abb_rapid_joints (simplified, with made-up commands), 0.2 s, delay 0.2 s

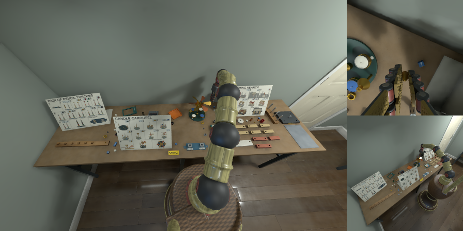R joints 38 57 14 43 0 66 -45, 672 -501 131, 0 0 -100, 13 -99 0, 11. Torso joints 273. Base. Camera 50 157 938, 57 -22 -79, -36 -93 0
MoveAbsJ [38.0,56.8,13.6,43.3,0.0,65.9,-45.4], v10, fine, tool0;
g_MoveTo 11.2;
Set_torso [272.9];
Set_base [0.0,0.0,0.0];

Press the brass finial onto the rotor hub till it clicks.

MoveAbsJ [36.1,47.0,14.1,49.6,0.0,69.3,-49.0], v300, fine, tool0;
g_MoveTo 0.0;
Set_base [0.0,-0.1,0.0];
